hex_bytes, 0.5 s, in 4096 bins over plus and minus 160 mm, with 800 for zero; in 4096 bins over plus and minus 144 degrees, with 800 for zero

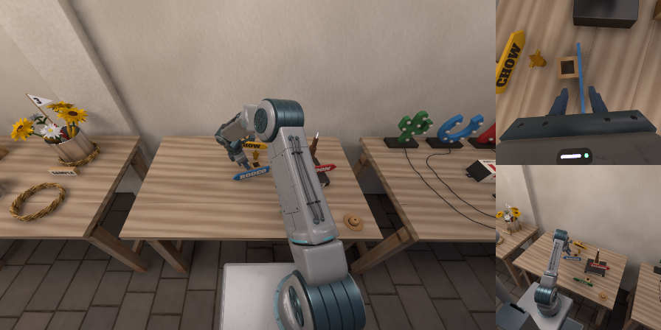R -7 705 635, 36 92 14, 34 1 -94, 39. Base. Camera 805, 0 75 67, 100 0 0

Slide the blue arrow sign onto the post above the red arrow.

7BF84E9E67FD800807ADF8028007FF
